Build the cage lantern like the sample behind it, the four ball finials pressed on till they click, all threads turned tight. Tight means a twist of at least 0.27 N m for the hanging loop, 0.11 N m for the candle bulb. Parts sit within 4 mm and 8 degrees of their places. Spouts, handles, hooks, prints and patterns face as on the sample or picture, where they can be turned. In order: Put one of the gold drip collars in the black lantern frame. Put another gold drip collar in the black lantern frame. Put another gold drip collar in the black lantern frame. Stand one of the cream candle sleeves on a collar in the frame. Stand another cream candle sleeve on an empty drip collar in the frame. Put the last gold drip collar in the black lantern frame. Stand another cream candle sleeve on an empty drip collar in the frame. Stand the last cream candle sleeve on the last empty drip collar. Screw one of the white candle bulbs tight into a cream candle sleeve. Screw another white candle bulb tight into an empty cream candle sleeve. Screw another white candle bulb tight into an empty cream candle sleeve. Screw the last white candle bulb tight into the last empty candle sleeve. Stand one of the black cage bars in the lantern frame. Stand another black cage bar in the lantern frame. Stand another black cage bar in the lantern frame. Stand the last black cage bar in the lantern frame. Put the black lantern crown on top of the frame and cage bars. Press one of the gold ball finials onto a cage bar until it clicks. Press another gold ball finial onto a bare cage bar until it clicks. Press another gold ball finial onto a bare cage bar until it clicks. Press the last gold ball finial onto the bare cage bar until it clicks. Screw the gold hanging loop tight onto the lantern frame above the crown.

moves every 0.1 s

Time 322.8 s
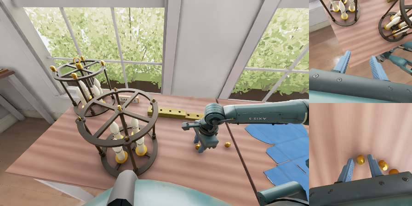C541 R554630314500600500486500599037e618548289 L375548307529591531573500432051e368531223

hold
hold
hold
R500500500500500500473
hold
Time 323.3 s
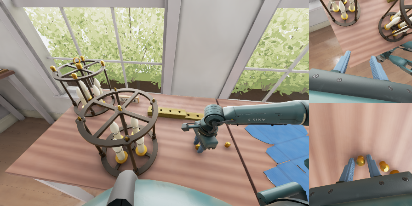C541 R553631314500600500486500599027e618549289 L375548307529591531573500432051e368531223

hold
hold
hold
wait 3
R497484501
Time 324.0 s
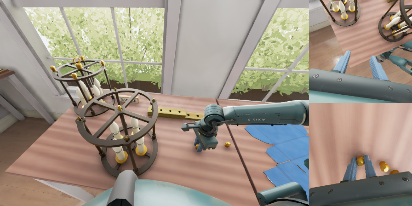C541 R553631314500600500486500599020e618549289 L375548307529591531573500432051e368531223

R493468502500499500500
R486457504500497500500e495484508
R479454506500495500500
R474453507500495500500
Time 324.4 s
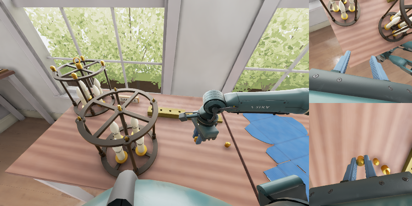C541 R548614316499600500482500598020e616543291 L375548307529591531573500432051e368531223

R472454506499495500500
R472454507499495499500
R471454507500496500500
R471454507500496500500e477476517
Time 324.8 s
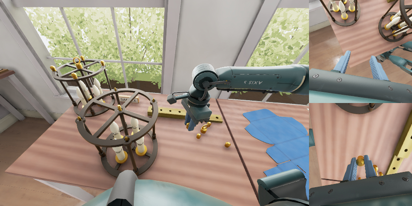C541 R536594318500600499475500597020e608535300 L375548307529591531573500432051e368531223

R472454507500496500500
R472454507500497500500
R471454507500497500500
R468456507500497500500
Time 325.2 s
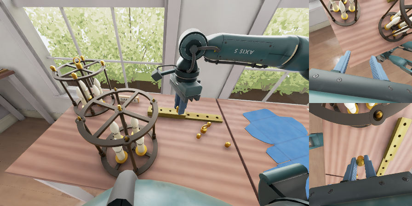C541 R523573321500600499470501595020e596525306 L375548307529591531573500432051e368531223

R465459508500497500500
R461465510500496500500e459478511
R458474511501495500500e457482510
R467493508501496500500e467492508
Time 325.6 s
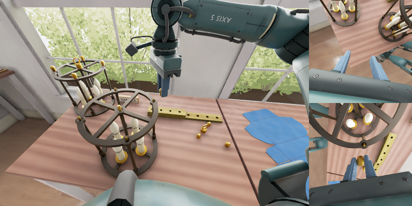C541 R507558325500600499464501593020e579516311 L375548307529591531573500432051e368531223

R479508505500497501500e481501506
R491510503
hold
L500500500
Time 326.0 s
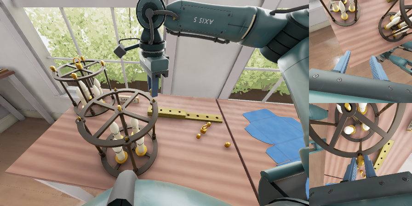C541 R501561326499600498462501592020e574517313 L375548307529591531573500432051e368531223

R500500500
R500501500
R501505499
R502509498
R502510499
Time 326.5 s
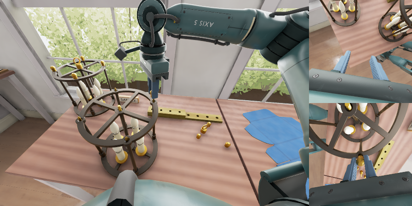C541 R501563326499600499462501592020e574518313 L375548307529591531573500432051e368531223

R501510500
R500509500
R500507500
R500506500
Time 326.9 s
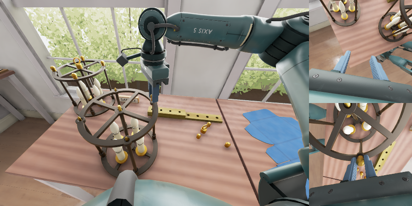C541 R502567326499600499462501592020e575520314 L375548307529591531573500432051e368531223

R500507500
R500508500
R500510500
R500510500
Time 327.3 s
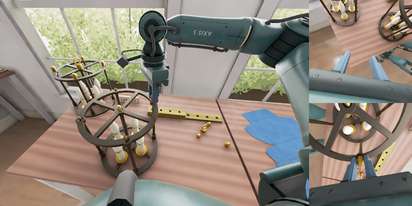C541 R502567326499600499462500593020e575520314 L375548307529590531573500432051e368531224

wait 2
R500507500
R500504500
R500500500
R500497500
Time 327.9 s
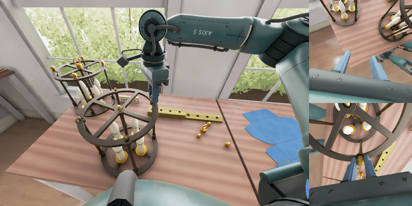C541 R502567326499600499462501593020e575520314 L375548307529591531573500432051e368531223

hold
hold
hold
hold
R500498500500500500518
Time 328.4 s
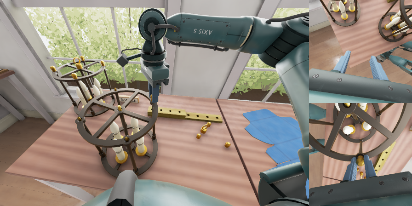C541 R502567326499600499462501592020e575520314 L375548307529591531573500432051e368531223

hold
hold
hold
hold
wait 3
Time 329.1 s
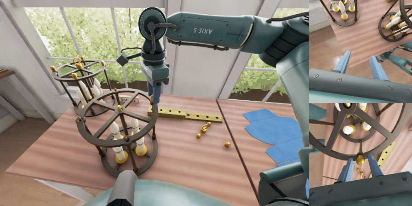C541 R502566326499600499462501592038e575520314 L375548307529591531573500432051e368531223

R502494500
R506483501
R518484502
R534499503
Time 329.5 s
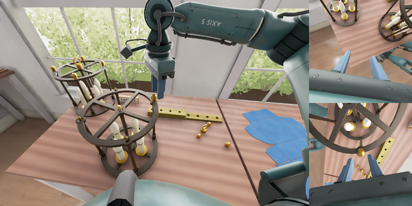C541 R507561326499600499462501592038e578518312 L375548307529590531573500432051e368531223

R544516504
R544528504500499499500
R538534502e533517488
R534537501
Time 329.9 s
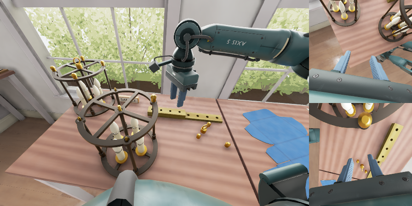C541 R525573328500600499461501592038e594525307 L375548307529591531573500432051e368531223

R533539501
R533540500
R532540500
R532540501
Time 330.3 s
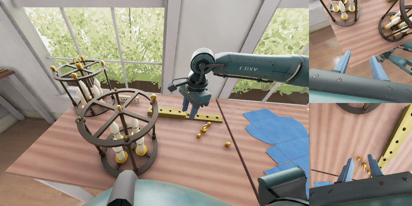C541 R539591328500600499461501592038e606534301 L375548307529591531573500432051e368531223

R532539501
R533539501501500500500
R532540500
R530540500e516512482
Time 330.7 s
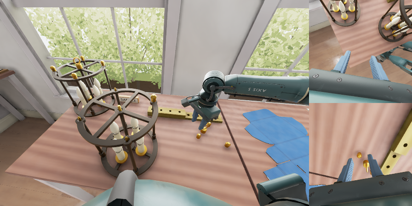C541 R553608328500600500462500592038e615542293 L375548307529591531573500432051e368531223

R524538501500500500500e510508487
R514533500
R506522500
R502510500
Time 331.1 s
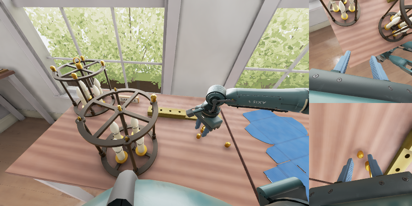C541 R558620328500600500462500592038e618545289 L375548307529591531573500432051e368531223

hold
hold
hold
R501510500
R502521500
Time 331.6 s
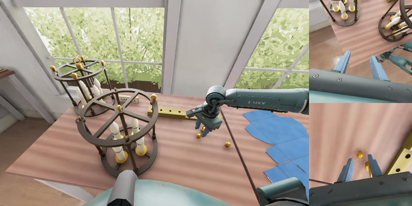C541 R558622329500600500462500592038e618546290 L375548307529591531573500432051e368531223

R502525500
R500521499
R500512500
hold
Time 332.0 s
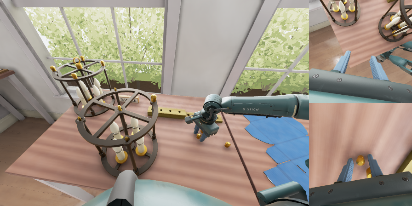C541 R559630328501600500462500592038e617549291 L375548307529591531573500432051e368531223

R500500500
hold
R500500500500500501472
hold
R500500500500500500500
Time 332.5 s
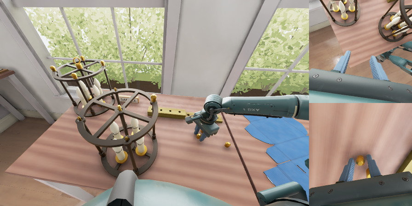C541 R559630328500600500462500592033e617549290 L375548307529591531573500432051e368531223

hold
hold
hold
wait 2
R497485498500499500500
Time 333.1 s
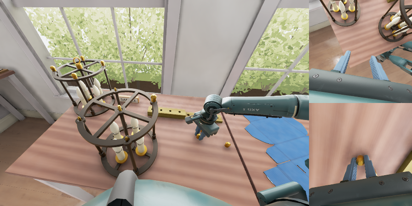C541 R559630328500600500462500592020e617549291 L375548307529591531573500432051e368531223

R492469496500497500500
R484459491500497500500
R477457485500497500500e497486506
R473457482499497500500e492484509
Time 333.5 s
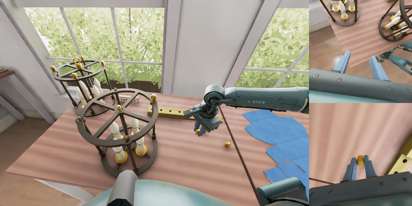C541 R552615325500600501458499591020e617544291 L375548307529591531573500432051e368531223

R471458482499497500500e488484513
R470459481499497500500
R469459480
R469460480500498500500
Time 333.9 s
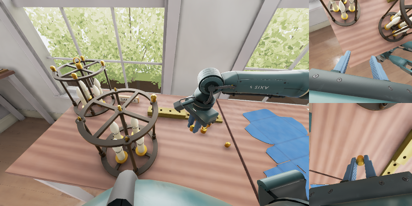C541 R539596316500600500454500589020e611537297 L375548307529591531573500432051e368531223

R469461481500497500500
R468461480499497500500
R468461480499497500500e470473516
R467462480499497500500
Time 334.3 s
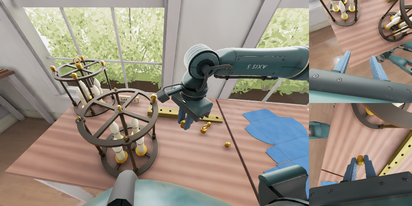C541 R526579308500600500450500587020e600528304 L375548307529591531573500432051e368531223

R466463479500497500500
R463466478500496500500
R461470479500495500500
R458474479499496500500e454475507
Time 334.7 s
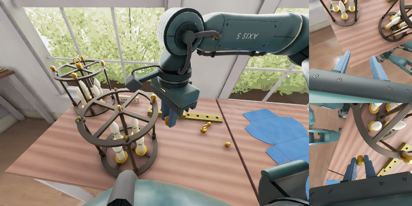C541 R510564299500600500445500584020e583516310 L375548307529591531573500432051e368531223

R456478479499496501500
R453483478500496501500
R454489479500496501500
R466502485500497500500
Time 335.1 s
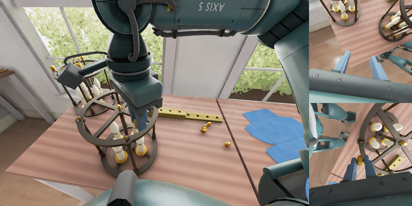C541 R491557289500600499440501580020e562508311 L375547307529591531573500432051e368531224

R480512491
R492512497
R498505499
hold
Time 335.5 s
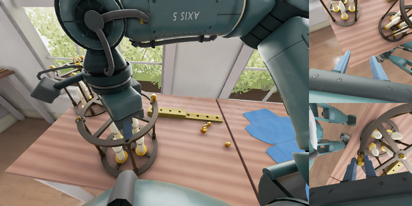C541 R485560287500600499439500579020e555509311 L375547307529591531573500432051e368531223

hold
R499505501500499501500
R499510502
R499511501
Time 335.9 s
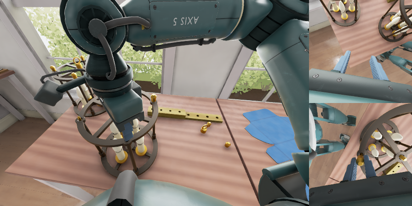C541 R485562287499600499438500579020e555510312 L375547307529591531573500432051e368531223

R499509500
R500508500501500500500e500499500
R501508500
R500507500
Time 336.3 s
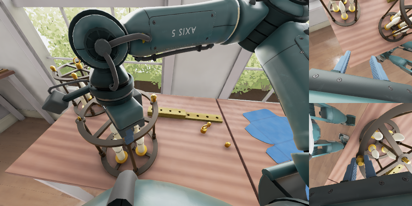C541 R484566287499600500439499579020e555511312 L375548307529591531573500432051e368531223

R500507500
R500508500
R501510500
hold
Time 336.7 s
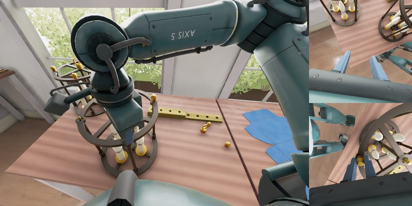C541 R484567288498600500439499579020e555511313 L375548307529590531573500432051e368531224

hold
R501507500
R501504500
R501500500
R501497500
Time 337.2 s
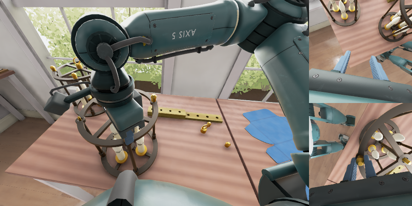C541 R484567287498600500439499579020e555511312 L375548307529591531573500432051e368531223

hold
R500497500
hold
hold
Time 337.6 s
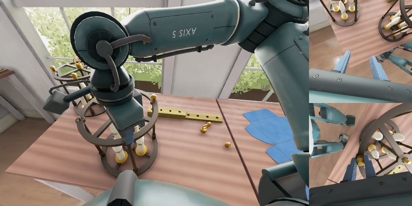C541 R484566287498600500439499579020e555511312 L375548307529591531573500432051e368531223

R500499500500500500518
hold
hold
hold
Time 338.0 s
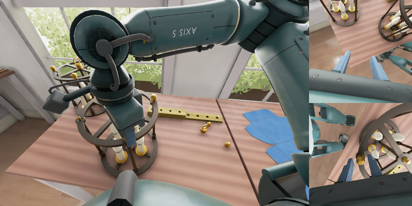C541 R484566287498600500439499579038e555511312 L375548307529591531573500432051e368531223

hold
hold
R501498500
R505486501500499500500
R511476505500498500500
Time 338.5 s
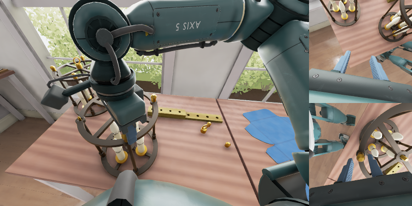C541 R485563288498600500438499578038e557510312 L375548307529591531573500432051e368531223

R527482511500494500500
R542496518499489500500
R549508522499487500500
R549514524500486499500e552522496
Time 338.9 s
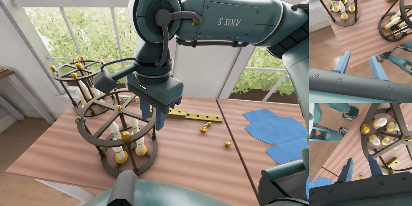C541 R501560294498600499428499570038e574514312 L375548307529591531573500432051e368531223

R547519523500485499500e551524492
R546521522500486500500e550524487
R546523521500487500500
R546524518500488500500
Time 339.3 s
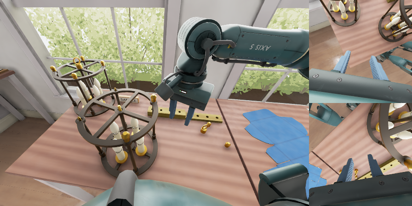C541 R524571305499600499414499552038e596525306 L375548307529590531573500432051e368531223

R546526515501489500500
R546527513501490500500
R546528511500491499500
R547530510500491499500
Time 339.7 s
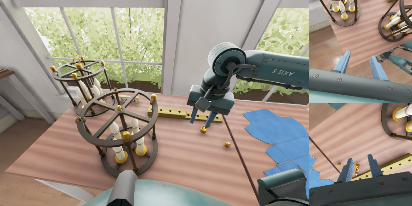C541 R541581310499600499409499541038e614536294 L375548307529590531573500432051e368531223

R546530509501492500500
R546530509501492500500
R545531508500492500500
R545531507500493500500
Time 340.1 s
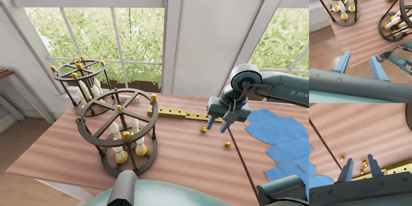C541 R562594313499600499404500529038e626543276 L375548307529590531573500432051e368531223

R545532507501493500500
R544532507501493500500
R543534506501493500500
R540535506501493499500
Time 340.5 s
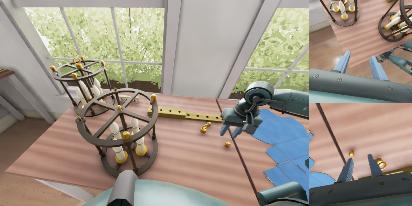C541 R583611316499600500402499518038e632545262 L375548307529591531573500432051e368531223

R528533504500494499500
R515528503500495500500
R507517501
hold
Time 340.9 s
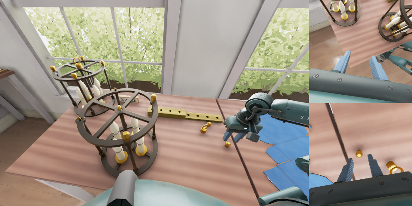C541 R590620317500600500401500512038e632545260 L375548307529591531573500432051e368531223

R500500500
hold
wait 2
R501511498
R502521497
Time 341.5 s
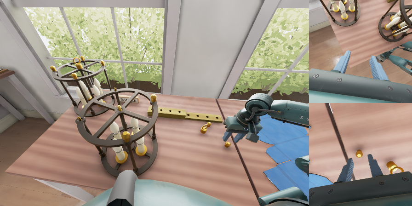C541 R590622317500600500401500513038e632545260 L375548307529591531573500432051e368531223

R502524498
R501520499
R500512500
hold
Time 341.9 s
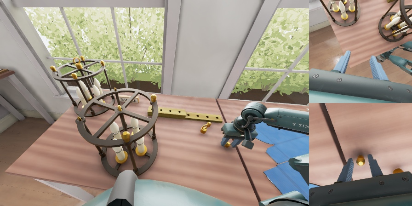C541 R590630317500600500401500513038e631546262 L375548307529591531573500432051e368531223

hold
hold
R500500500500500500472
hold
hold
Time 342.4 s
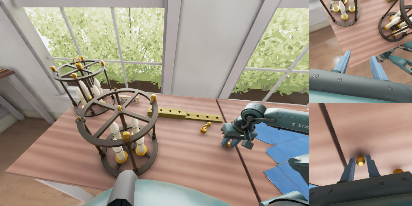C541 R590630317500600500401500513025e631546262 L375548307529591531573500432051e368531223

hold
hold
hold
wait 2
R494486502
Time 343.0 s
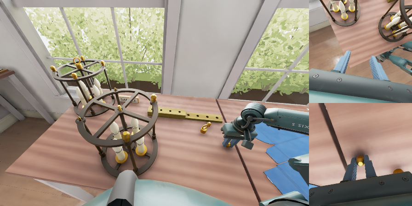C541 R590630317500600500401500513020e631546262 L375548307529591531573500432051e368531223

R486472505
R473465509
R463465512
R458466513e488498533 Le500500501
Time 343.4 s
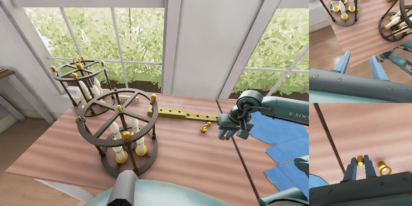C541 R582619319500600500401500513020e630546267 L375548307529591531573500432051e368531223

R456467514e485495538
R456468514e481494539
R456470514e478494538
R456470514e475491538
